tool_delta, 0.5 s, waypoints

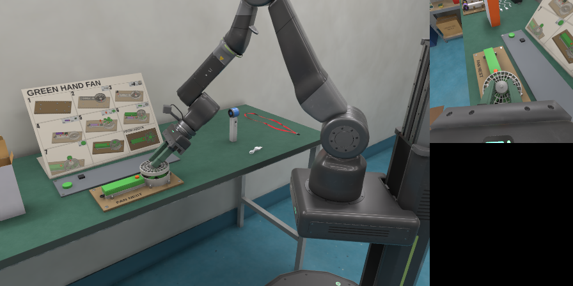R -185 460 891, -69 67 -27, -37 0 93, 26. Base. Camera 1335, 0 41 91, 100 0 0

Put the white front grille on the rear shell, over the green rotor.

R492501505500500500474 B500500500
